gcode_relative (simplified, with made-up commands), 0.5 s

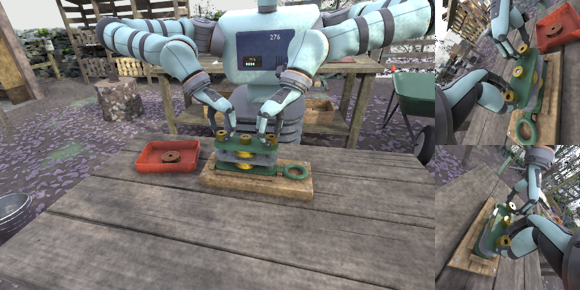R 465 -61 125, 2 -1 -100, 29 96 -1, 20, tips 14 23 104, 18 56 105, 3 56 105. L 466 57 124, 1 2 -100, -78 62 1, 20, tips 13 -23 104, 18 -55 105, 3 -57 105. Base. Camera 932 79 377, -82 -27 -50, -28 96 -7

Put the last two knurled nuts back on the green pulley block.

T1 G91 G1 X-0.3 Y2.2 Z-0.2 A0.0 B0.4 C-56.6 S5.5
T1 M100 (thumb) 0.1 -3.5 0.9
T1 M100 (index) 0.6 1.0 1.2
T2 G91 G1 X0.2 Y2.4 Z-0.6 A-0.2 B0.1 C-55.9 S5.7
T2 M100 (thumb) 0.8 -2.1 -1.0
T2 M100 (index) -0.3 1.6 -0.9
T2 M100 (middle) 0.5 1.5 -0.2
